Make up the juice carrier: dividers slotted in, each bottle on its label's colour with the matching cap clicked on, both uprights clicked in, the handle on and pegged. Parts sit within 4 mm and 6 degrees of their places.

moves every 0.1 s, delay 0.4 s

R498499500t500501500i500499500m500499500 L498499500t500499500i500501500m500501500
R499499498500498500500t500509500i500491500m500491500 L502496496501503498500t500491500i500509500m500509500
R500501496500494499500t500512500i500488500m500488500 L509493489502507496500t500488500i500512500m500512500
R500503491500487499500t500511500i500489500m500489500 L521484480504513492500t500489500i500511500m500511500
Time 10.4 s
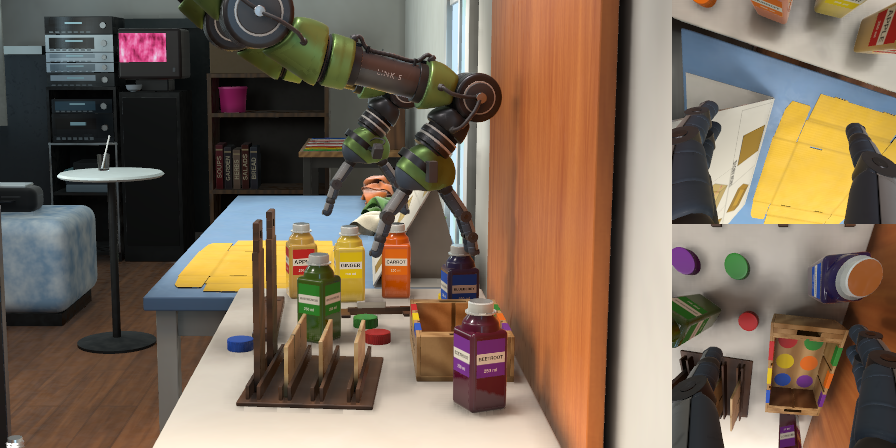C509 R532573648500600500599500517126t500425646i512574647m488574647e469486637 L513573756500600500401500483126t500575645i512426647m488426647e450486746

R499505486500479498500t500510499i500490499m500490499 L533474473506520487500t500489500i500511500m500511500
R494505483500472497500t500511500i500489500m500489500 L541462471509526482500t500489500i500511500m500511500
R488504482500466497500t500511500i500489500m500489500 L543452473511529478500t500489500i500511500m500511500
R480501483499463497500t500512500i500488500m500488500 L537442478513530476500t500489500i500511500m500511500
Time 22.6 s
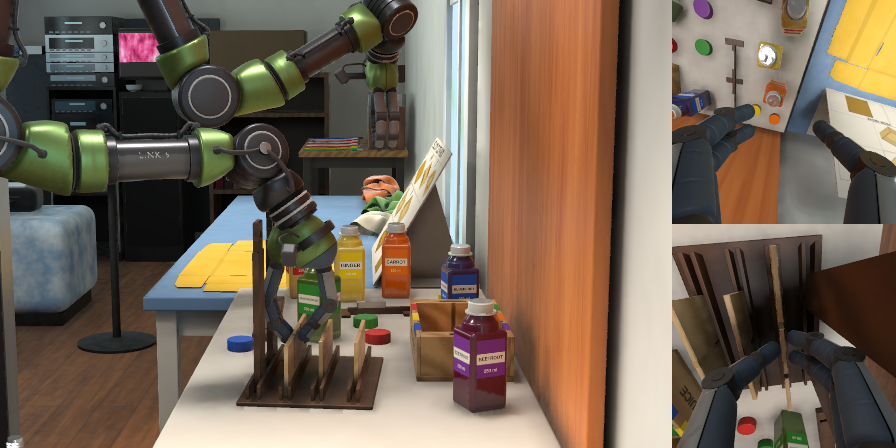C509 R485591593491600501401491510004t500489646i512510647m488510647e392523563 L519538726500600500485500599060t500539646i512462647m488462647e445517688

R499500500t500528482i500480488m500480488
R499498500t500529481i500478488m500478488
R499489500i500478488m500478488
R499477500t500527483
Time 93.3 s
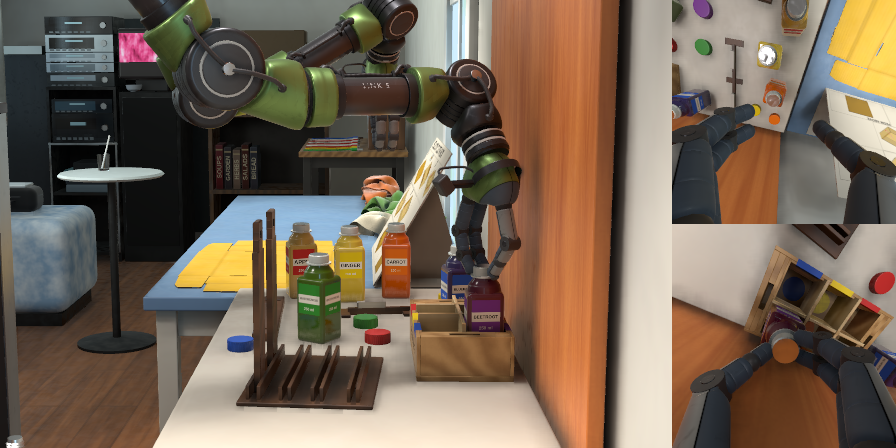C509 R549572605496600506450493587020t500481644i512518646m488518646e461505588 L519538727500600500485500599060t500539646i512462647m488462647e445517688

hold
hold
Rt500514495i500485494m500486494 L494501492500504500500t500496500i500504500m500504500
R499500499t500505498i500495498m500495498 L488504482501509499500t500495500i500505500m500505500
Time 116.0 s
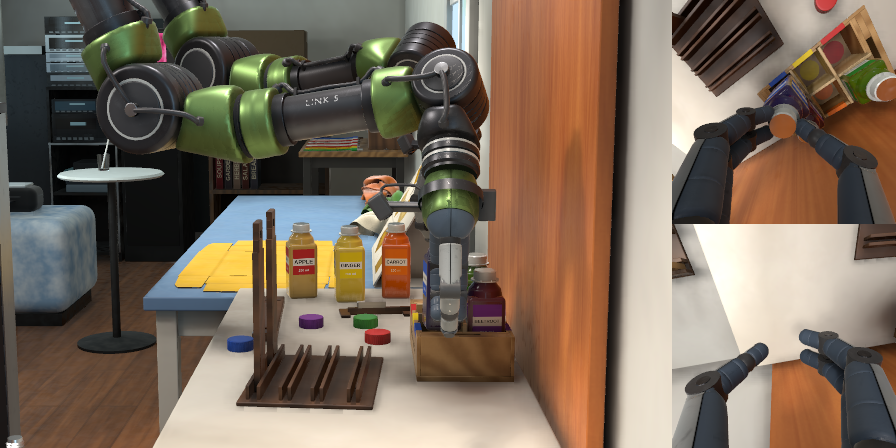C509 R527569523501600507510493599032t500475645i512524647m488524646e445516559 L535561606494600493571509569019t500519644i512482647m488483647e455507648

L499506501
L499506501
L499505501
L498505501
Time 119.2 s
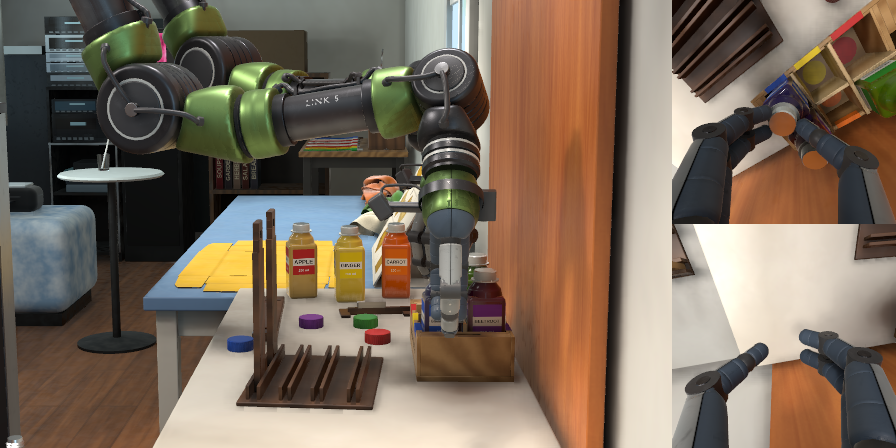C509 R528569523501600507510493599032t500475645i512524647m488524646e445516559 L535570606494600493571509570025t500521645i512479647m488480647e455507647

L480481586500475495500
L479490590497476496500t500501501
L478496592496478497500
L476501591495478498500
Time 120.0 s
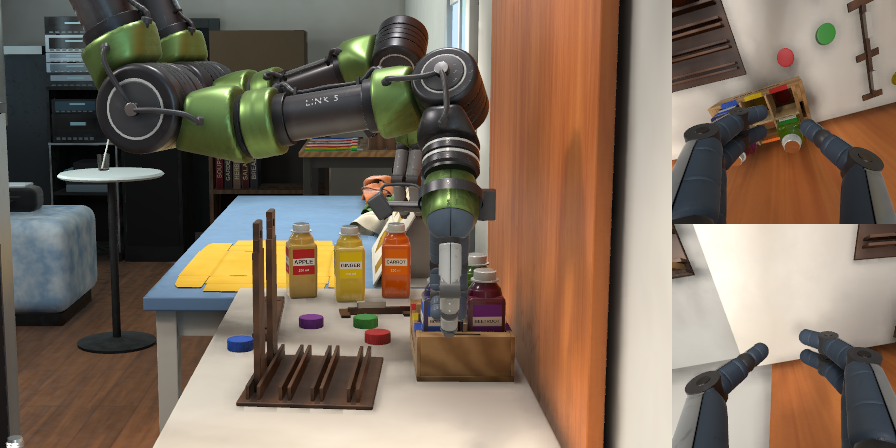C509 R527569523501600507510493599032t500475645i512524647m488524646e445516559 L527556645502600498536501593034t500526646i512475647m488475647e441518666

L472511588497476501500
L471511587499474502500
L470511585499473503500
L471509579500473503500
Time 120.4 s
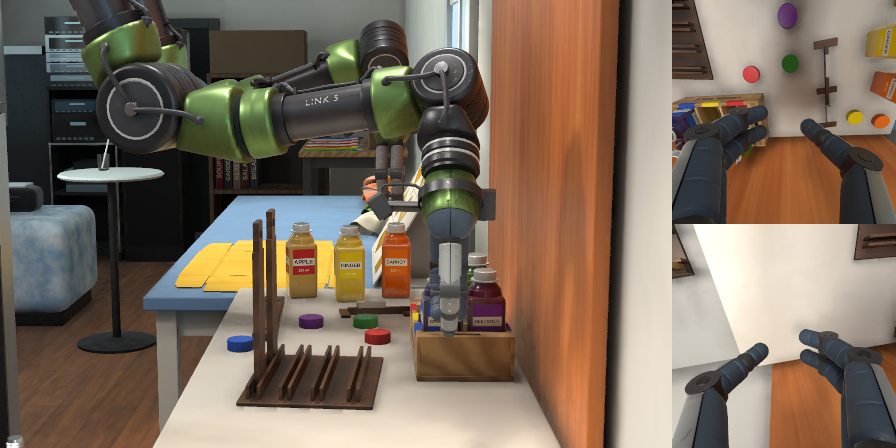C509 R527569523501600507510493599032t500475645i512524647m488524646e445516559 L519558672503600494514506599034t500526646i512475647m488475647e432522675

L473508569501475503500
L479508550502481502500
L486508531
L493506515501495501500
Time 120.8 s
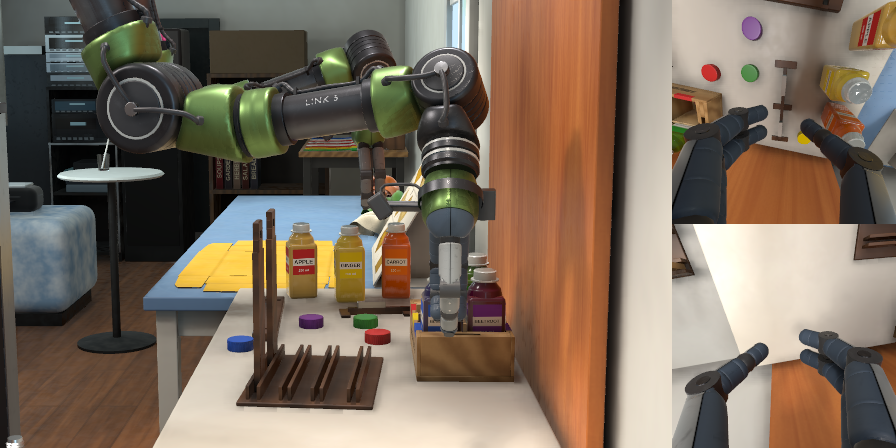C509 R527569523501600507510493599032t500475645i512524647m488524646e445516559 L511561699503600492486509599034t500526646i512475647m488475647e427523681

hold
hold
hold
hold
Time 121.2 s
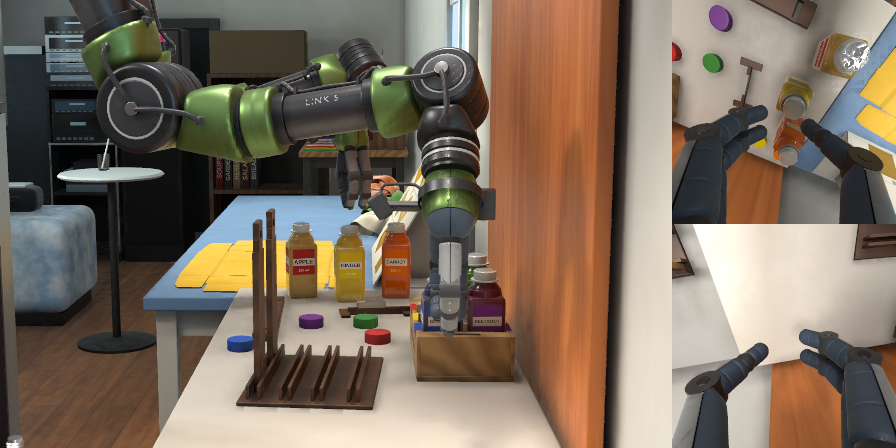C509 R527569523501600507510493599032t500475645i512524647m488524646e445516559 L505564714503600493467507594034t500526646i512475647m488475647e426523683

L499499500
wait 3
L499506500t500506500i500494500m500494500
L499513500
L498520500
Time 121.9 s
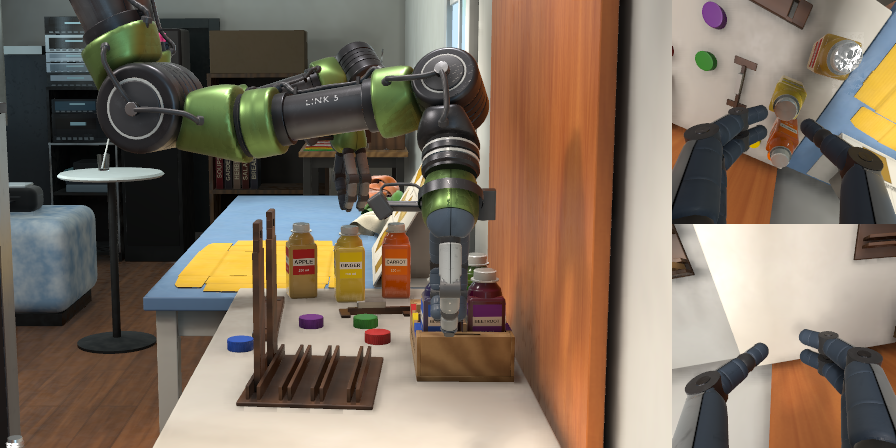C509 R527569523501600507510493599032t500475645i512524647m488524646e445516559 L505564715502600493466507594034t500526646i512475647m488475647e426523683

L498522500
L499521500
L499519500
L499515500
L499512500
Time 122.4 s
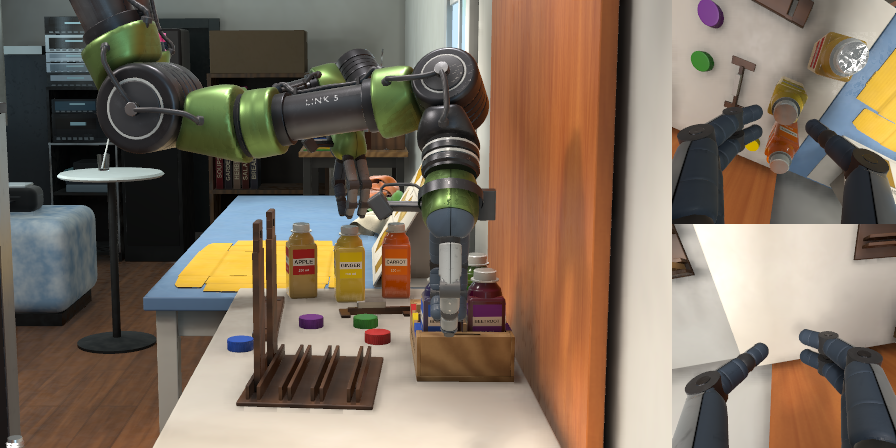C509 R527569523501600507510493599032t500475645i512524647m488524646e445516559 L504569715502600493467507594045t500532646i512470647m488470647e426523683

hold
hold
hold
hold
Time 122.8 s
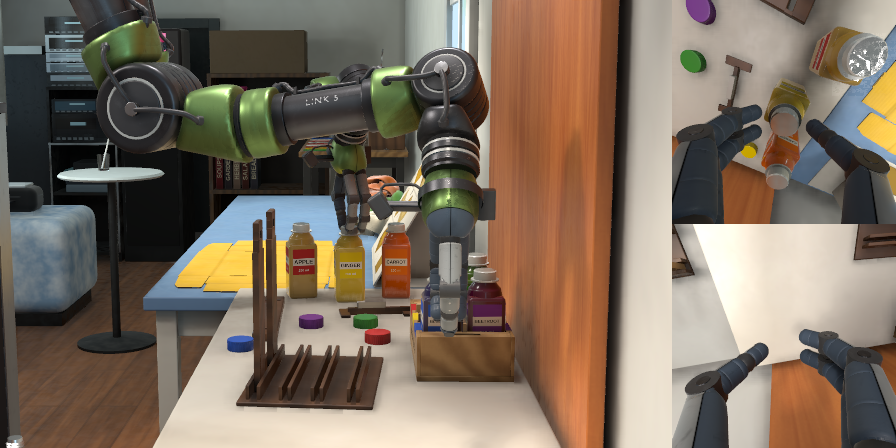C509 R527569523501600507510493599032t500475645i512524647m488524646e445516559 L505574715502600493466507594045t500532646i512469647m488469647e425523683

Lt500495500i500504500m500504500
Lt500494500i500505500m500505500
Lt500494500i500505500m500505500
Lt500494500i500505500m500505500
Lt500497500i500505500m500505500
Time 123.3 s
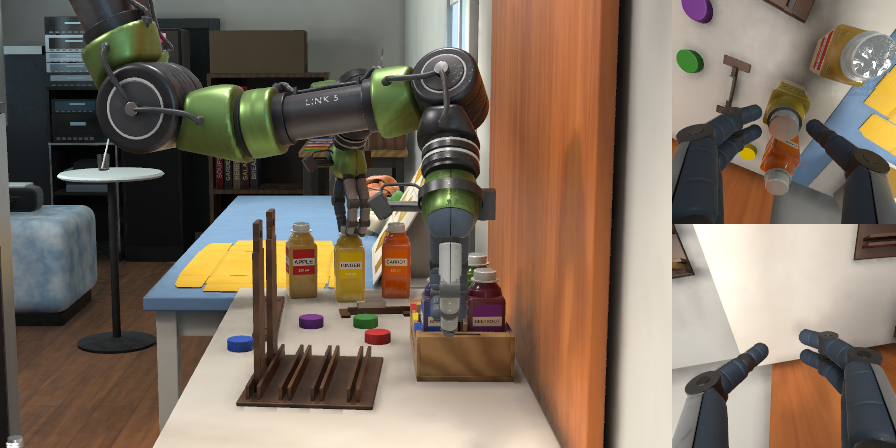C509 R527569523501600507510493599032t500475645i512524647m488524646e445516559 L505575715502600493467507594044t500531646i512470647m488470647e425523683

Lt500500499i500505500m500505500
Li500505500m500505500
Lt500501500i500505500m500505500
Li500505500m500505500
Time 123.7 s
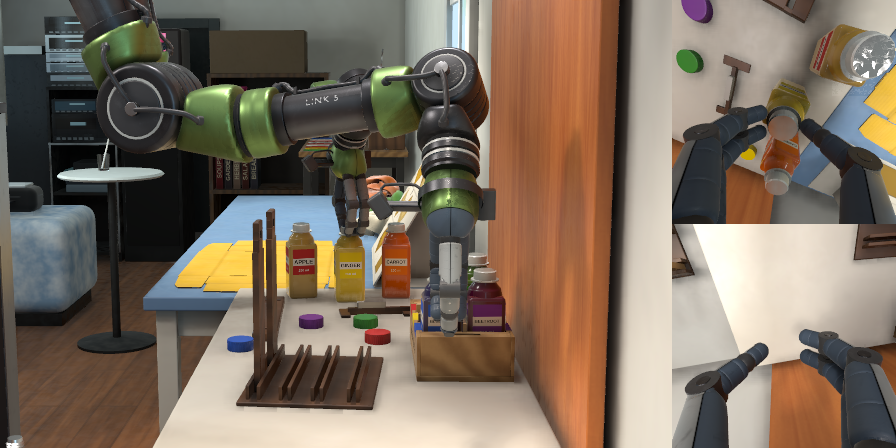C509 R527569523501600507510493599032t500475645i512524647m488524646e445516559 L504575715502600493466507594031t500524646i512476647m488476647e425523683

Li500501500m500505500
Lt500494498i500504498m500504498
Lt500493498i500503499
Lt500493498i500504499m500504498
L498499501i500504499
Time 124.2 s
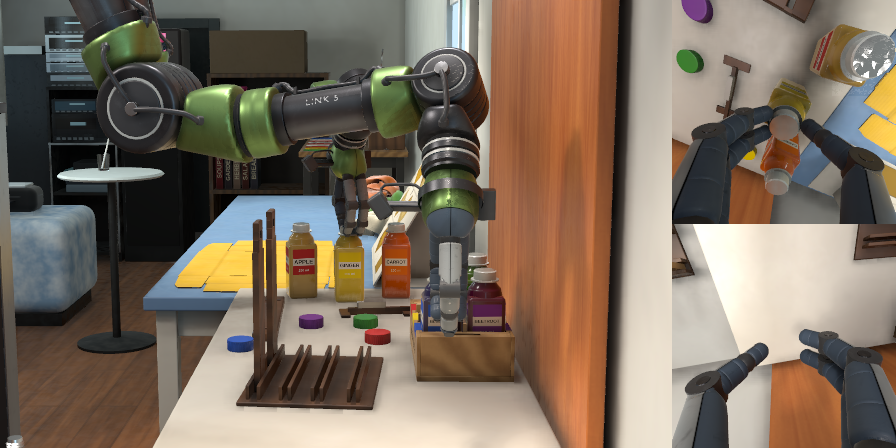C509 R527569523501600507510493599032t500475645i512524647m488524646e445516559 L505575715502600493467507594028t500527646i512481647m488481647e425523683

L498496500i500505499
L498489500m500505499
L499479498500502499500
L501467488500509499500
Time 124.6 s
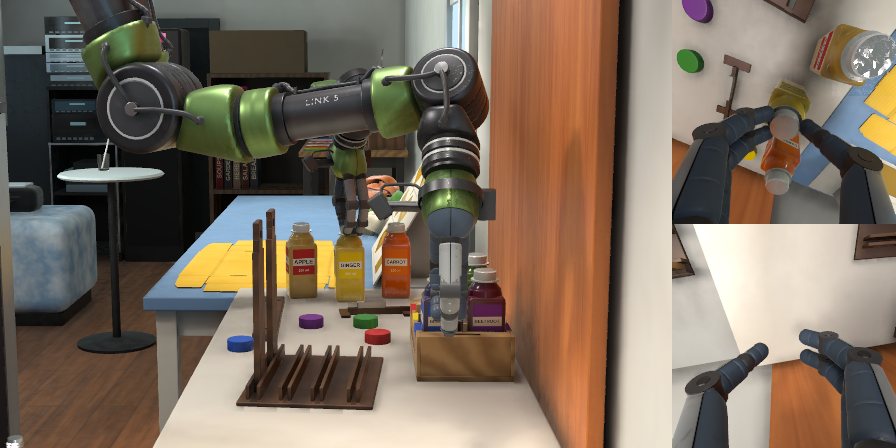C509 R527569523501600507510493599032t500475645i512524647m488524646e445516559 L505575715502600493467507594025t500523645i512482646m488482646e425523683

L503459474500519499500t500494498i500506498m500505498
L507456456500528500500t500493498m500506498
L512459443499534500500t500492498i500507498
L516466433499537500500t500491498m500507498
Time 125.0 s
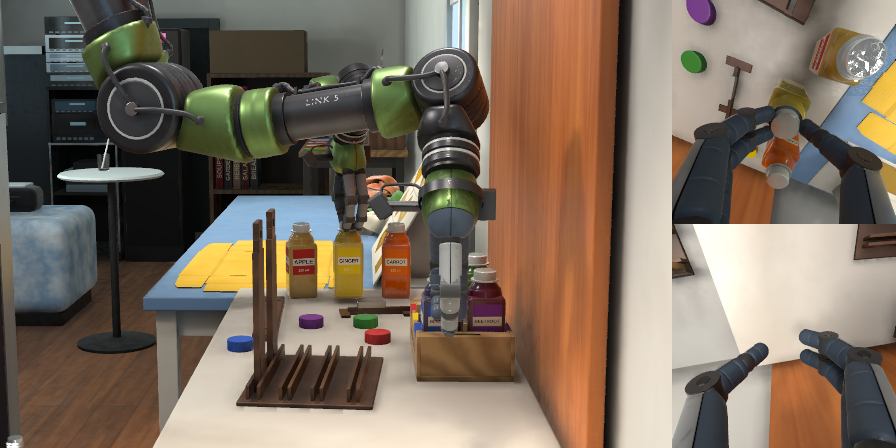C509 R528569523501600507510493599032t500475645i512524647m488524646e445516559 L505571714502600493469507595023t500523645i512483647m488483646e425523682

L519473427500538500500t500490497i500508497m500508497
L521478424500538500500t500490497i500509497m500509497
L521480423501537500500t500489497i500510496m500510497
L521481423500535501500
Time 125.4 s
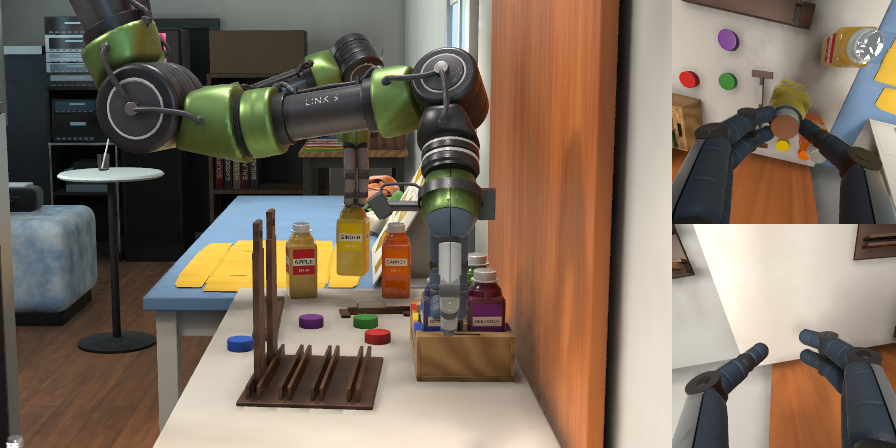C509 R527569523501600507510493599032t500475645i512524647m488524646e445516559 L508558699500600493500507600022t500523645i512483647m488483646e424523680

L522481423501534501500t500487496i500512496m500511496
L523481423500532500500
L524481424500532500500t500485495i500514495m500512496
L524481424500531500500
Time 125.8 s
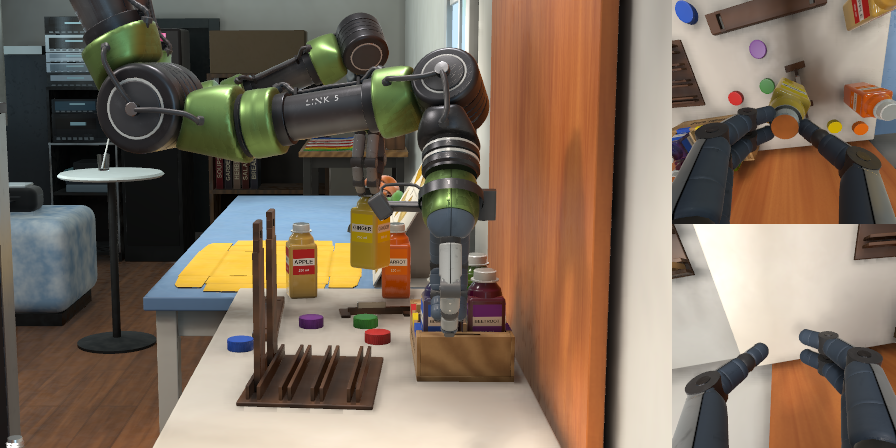C509 R528569523501600507510493599032t500475645i512524647m488524646e445516559 L514552676497600495539506592021t500522645i512483646m488484646e428523676

L525481425500531500500t500484494i500514494m500512496
L526481425500531500500
L527482427500531499500t500482493i500516494m500513495
L525484434499531499500
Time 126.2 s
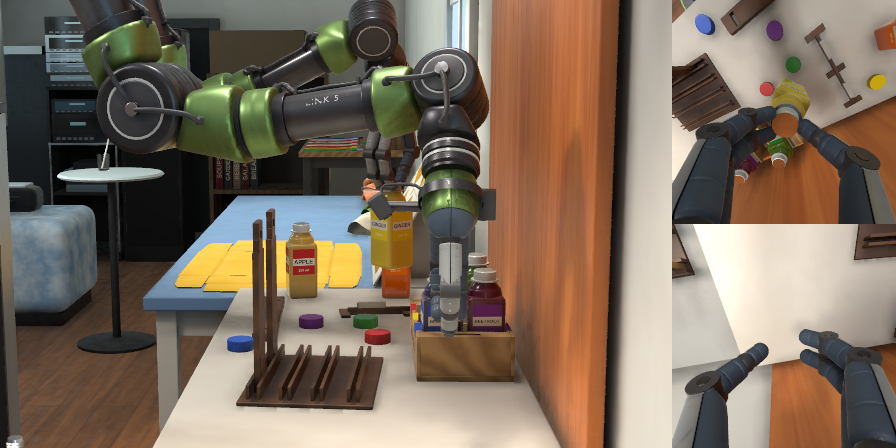C509 R528569523501600507510493599032t500475645i512524647m488524646e445516559 L522547652494600497567506574020t500521645i512484646m488486646e437520669

L522489445498531499500t500481492i500517493m500514494
L515499463498526500500
L508511481498519500500t500480492i500518492m500515494
L503524494498511500500
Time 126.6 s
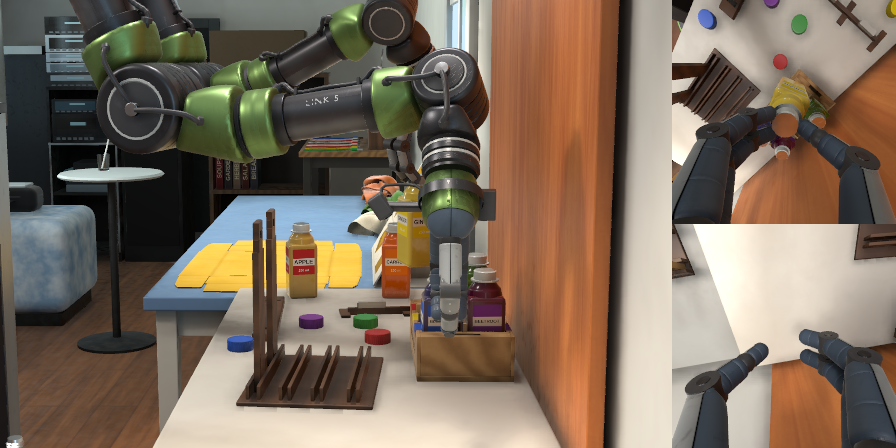C509 R528569523501600507510493599032t500475645i512524647m488524646e445516559 L531542630494600500588506548019t500521644i512484646m488486646e446515659

L500533500
L499533502
L499527501
L499517501
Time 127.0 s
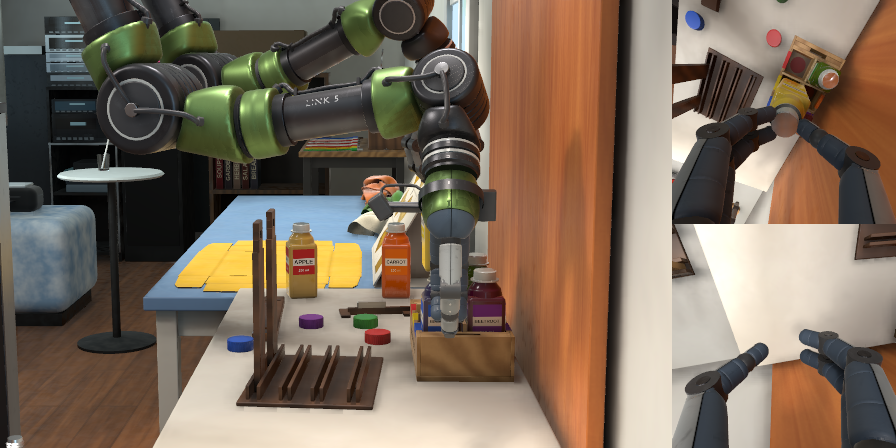C509 R528569523501600507510493599032t500475645i512524647m488524646e445516559 L535544620493600500597506525019t500521644i512484646m488486646e449513657

hold
hold
hold
hold
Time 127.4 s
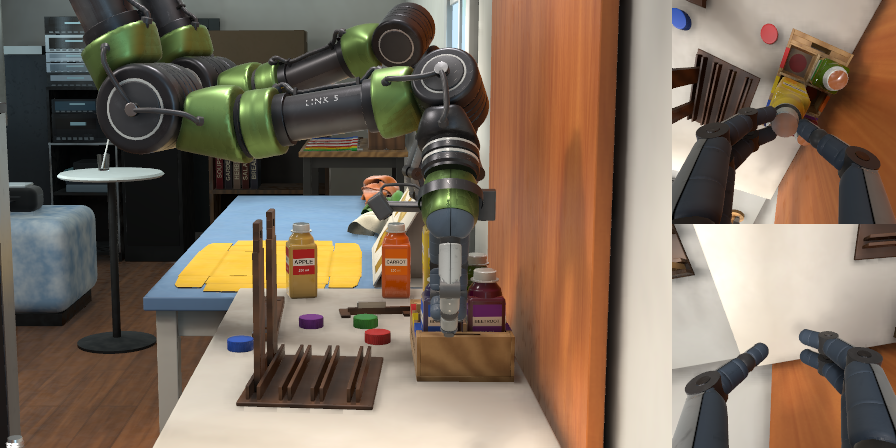C509 R527569523501600507510493599032t500475645i512524647m488524646e445516559 L535553620493600499597507524019t500521644i512484646m488486646e447514658

hold
hold
L499498502
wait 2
L498499502
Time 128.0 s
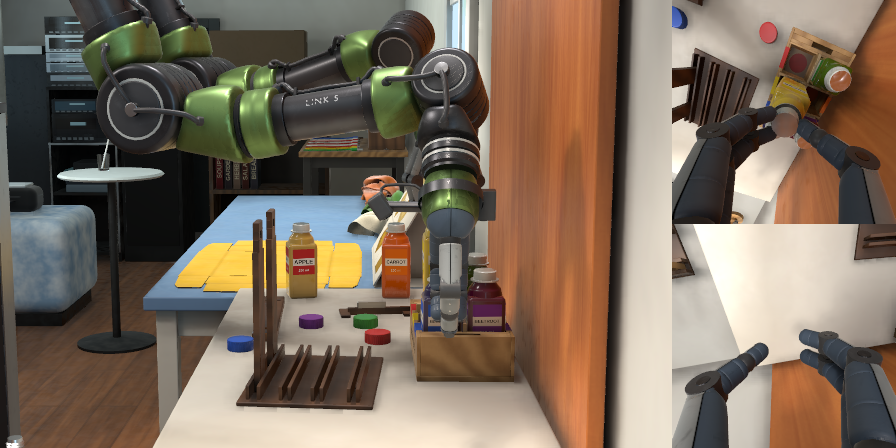C509 R528569523501600507510493599032t500475645i512524647m488524646e445516559 L535554620494600499597507524019t500521644i512484646m488486646e447514658

L498501502500500502500
L498503501499500503500
L498505501
L498505501
L498505502
L498503502
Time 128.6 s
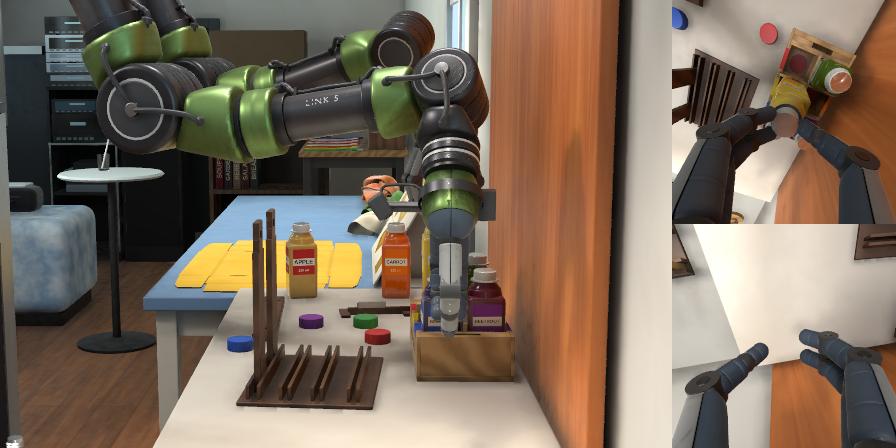C509 R527569523501600507510493599032t500475645i512524647m488524646e445516559 L535555620492600499597508524019t500521644i512484646m488486646e447514658

L499503501
L499498501
hold
Li500519492m500516493
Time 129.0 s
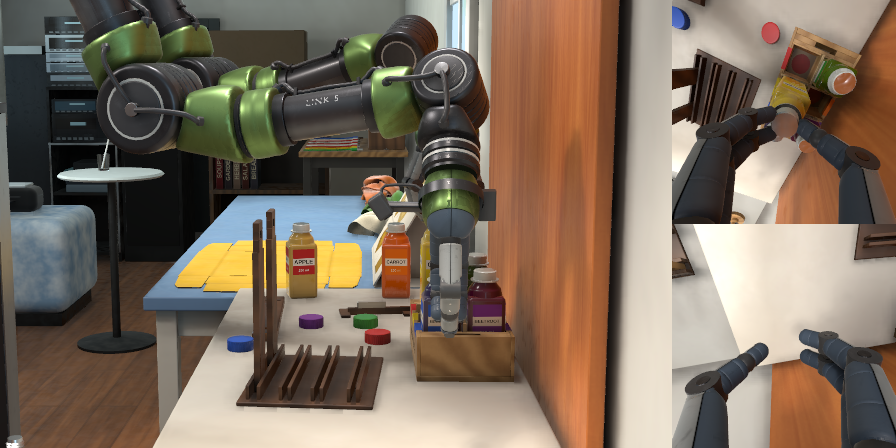C509 R527569523501600507510493599032t500475645i512524647m488524646e445516559 L534556620491600498597509524019t500521644i512484646m488486646e447514658

hold
hold
hold
hold
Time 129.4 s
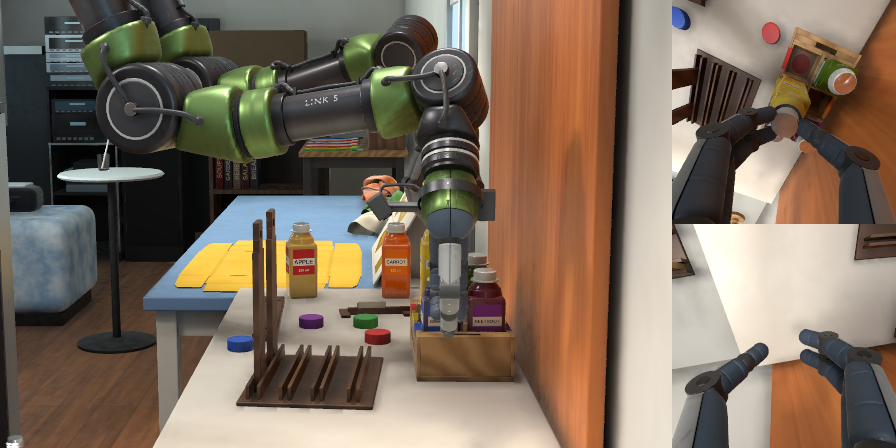C509 R528569523501600507510493599032t500475645i512524647m488524646e445516559 L535556620491600498597509524019t500521644i512484646m488486646e448514658

L498498501
L497498500
L496498501
L495498503
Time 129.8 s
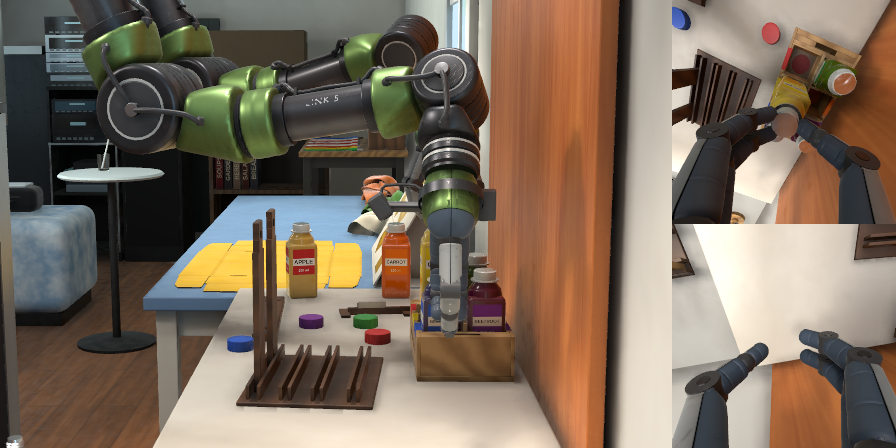C509 R527569523501600507510493599032t500475645i512524647m488524646e445516559 L534556620491600498597509524019t500521644i512484646m488486646e447514658

L496499504
hold
L498500501
L499500499
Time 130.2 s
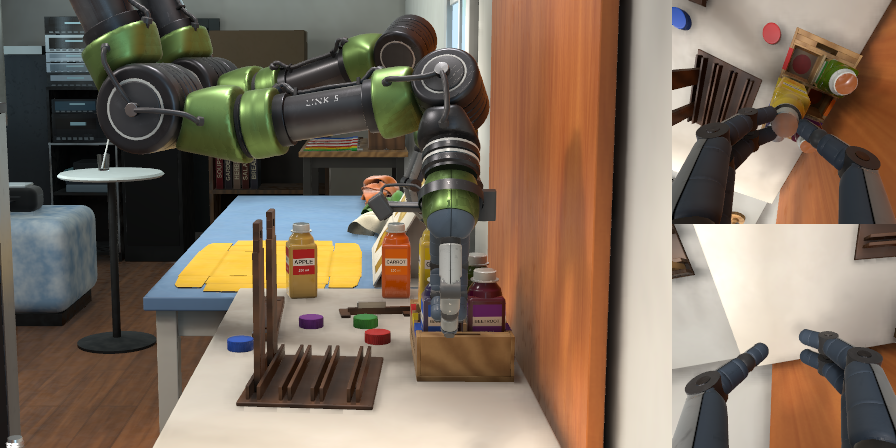C509 R528569523501600507510493599032t500475645i512524647m488524646e445516559 L534556620491600498597509524019t500521644i512484646m488486646e447514658

L499500497
L499500495
L499501496
L499501497
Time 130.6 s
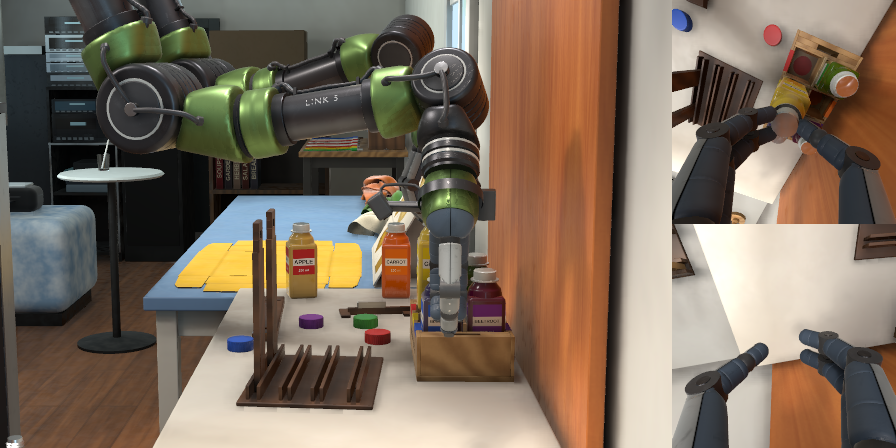C509 R527569523501600507510493599032t500475645i512524647m488524646e445516559 L533556621491600498597509524018t500521644i512484646m488486646e446515659

L499502501
L499503504
L500504505
L501505504
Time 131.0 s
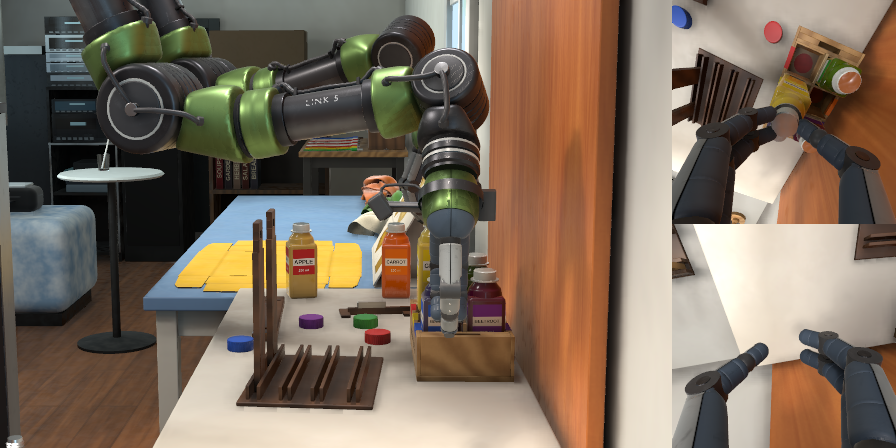C509 R527569523501600507510493599032t500475645i512524647m488524646e445516559 L533557619491600498597509524018t500521644i512484646m488486646e447514658

L499499501
L499499502
hold
hold
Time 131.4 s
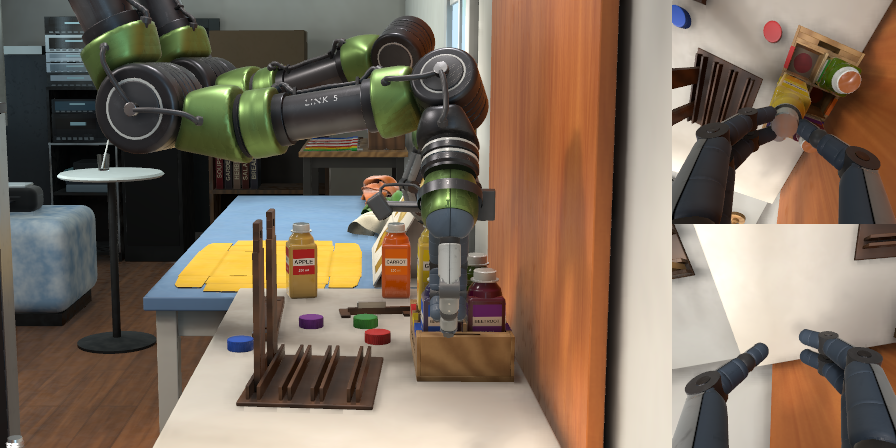C509 R527569523501600507510493599032t500475645i512524647m488524646e445516559 L534557620491600498597509524018t500521644i512484646m488486646e447514658

hold
hold
L498495503
L499492502
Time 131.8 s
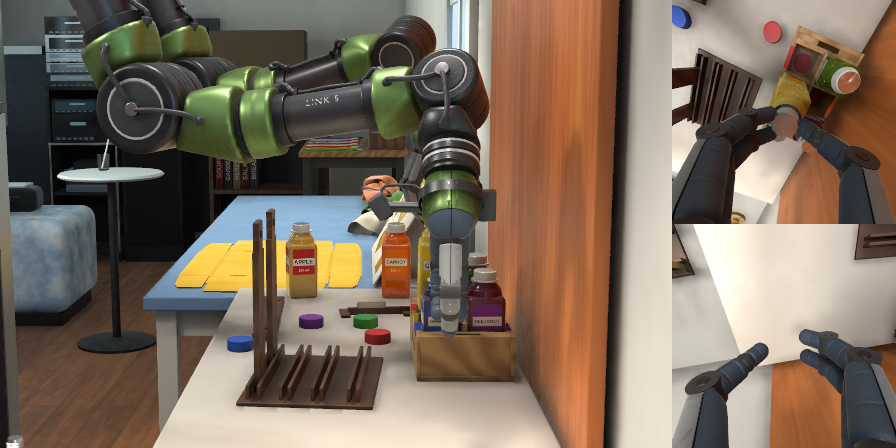C509 R528569523501600507510493599032t500475645i512524647m488524646e445516559 L534556620491600498597509524018t500521644i512484646m488486646e447514658

L499492502
hold
hold
L499497501
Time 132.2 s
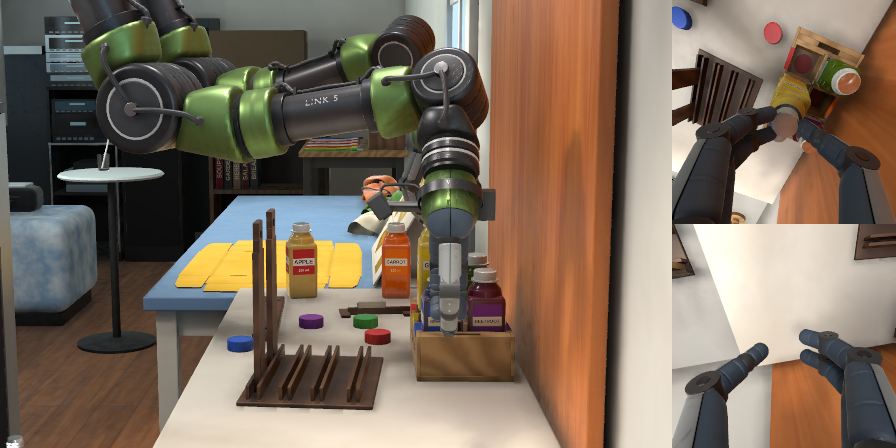C509 R527569523501600507510493599032t500475645i512524647m488524646e445516559 L533556620491600498597509524018t500521644i512484646m488486646e447515658

hold
hold
L502495501498499498500
L504493502496498498500
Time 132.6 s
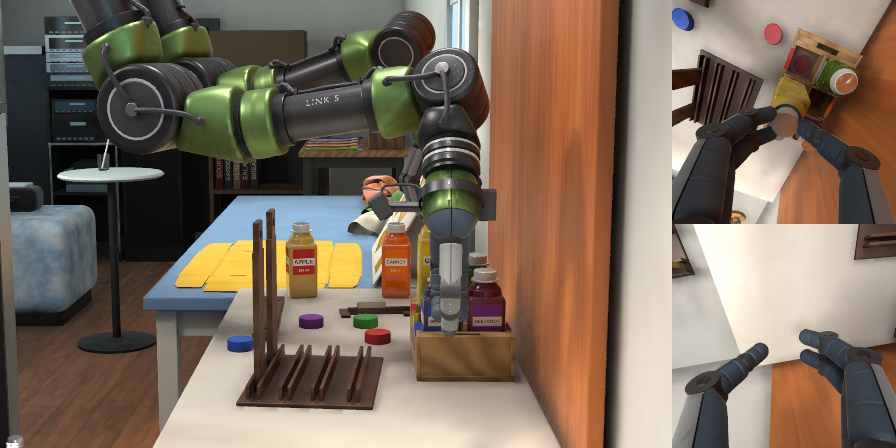C509 R528569523501600507510493599032t500475645i512524647m488524646e445516559 L533555620491600498597509524018t500521644i512484646m488486646e447514658

L504493502
hold
L501497501499500499500
Lt500481493i500520491
hold
